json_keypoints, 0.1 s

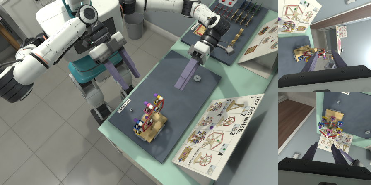R 425 -11 391, 72 8 -69, -28 94 -17, 60. L 544 133 350, 22 -84 -50, 12 -48 87, 60. Base. Camera 744 -178 972, -39 24 -89, 60 80 -5
{"right": {"points": [338.7, -21.6, 474.2, 435.9, -49.1, 398.2, 413.7, 26.3, 384.3]}, "left": {"points": [517.7, 233.1, 410.1, 548.9, 113.3, 384.7, 539.1, 151.9, 315.6]}, "base": [0.0, 0.0, 0.000]}

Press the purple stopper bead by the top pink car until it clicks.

{"right": {"points": [339.2, -21.7, 473.9, 436.4, -49.3, 397.9, 414.2, 26.1, 384.0]}, "left": {"points": [518.2, 235.2, 414.9, 548.9, 115.2, 389.6, 539.1, 153.7, 320.5]}, "base": [-0.1, 0.0, 0.000]}
